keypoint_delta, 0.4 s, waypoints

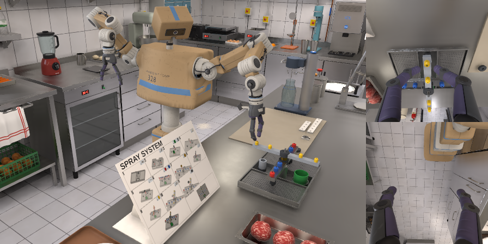R -383 485 1667, 0 100 0, 83 0 -56, 126, tips 0 -74 146, 0 74 147. L 328 604 1243, 11 99 -9, 58 1 82, 28, tips 0 23 146, 0 -22 147. Base. Camera 774, 0 40 92, 100 -1 0

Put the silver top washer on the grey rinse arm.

R500500500 L500486499503500504497500496t500500500i500500500 B500500500
